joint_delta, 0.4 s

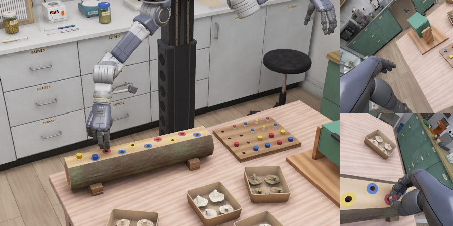R joints 73 58 -48 67 38 -71 6, 503 -615 999, 0 0 -100, 84 -54 0, 4, tips 15 37 124, 24 57 125, 6 56 125, -10 42 58, -21 41 53. L joints -29 104 62 104 -74 -104 -71, 458 319 1237, 0 0 -100, -100 0 0, 96, tips 15 12 123, 21 -106 124, 4 -106 125, -13 -107 122, -28 -104 102. Torso joints 653. Base. Camera 1801 -1053 1915, -76 40 -51, 47 88 -1

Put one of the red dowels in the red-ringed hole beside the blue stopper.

R500493499499497507498496t500505499i499496499m500498499r500500500l501500500 B500500500
